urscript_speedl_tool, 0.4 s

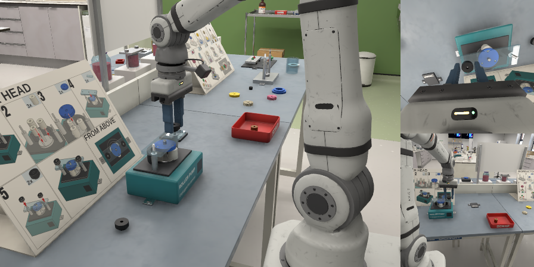R -67 352 876, 0 100 0, -46 0 -89, 35. Camera 484, 0 39 92, 100 1 0

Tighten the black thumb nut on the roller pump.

speedl(in_tool([0.003, 0.000, -0.003, -0.01, -0.01, -2.12]), a=5)
rq_move(175)
